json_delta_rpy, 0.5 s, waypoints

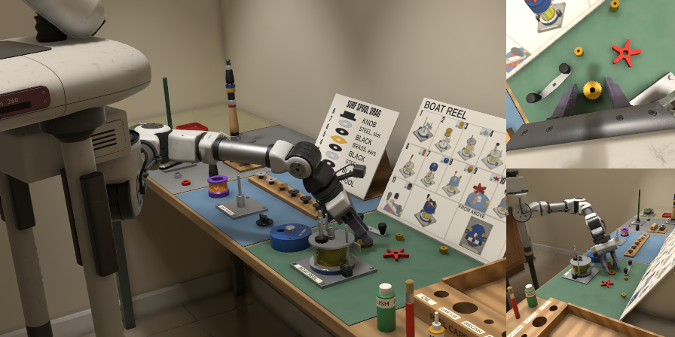R 777 -142 28, 44 -36 -82, -64 -77 0, 54. Camera -443 -1269 744, 60 74 -31, 76 -65 -8

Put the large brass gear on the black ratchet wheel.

{"arm": {"position": {"x": -0.7, "y": -0.6, "z": -11.3}, "grip": 0.13}}
